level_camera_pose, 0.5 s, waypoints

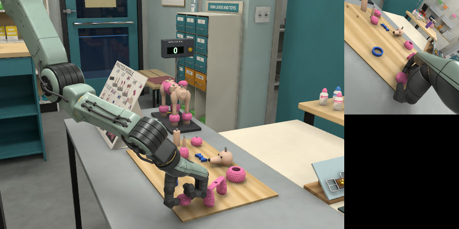R 35 526 823, 0 100 -1, 81 0 59, 19, tips 23 29 128, 23 82 130, 8 53 84, -13 49 74. Camera 1327, 0 32 95, 100 0 0
R509631456500600499581500559019t500500500i500500500m500500500r500500500

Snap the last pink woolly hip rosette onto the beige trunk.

R508618483500600500569500572004t500504499i501497499m500501494r500502495
